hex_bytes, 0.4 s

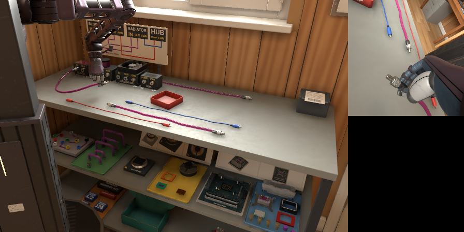R -337 532 1299, -9 97 22, 27 23 -93, 7, tips 12 28 104, 20 48 105, 5 49 106, -8 35 47, -18 35 43. Base. Camera 592, 1 48 88, 100 -2 0

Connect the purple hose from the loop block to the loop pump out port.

7236198938956F64A2FFF800800800800800800800800800800800800800800800800800800
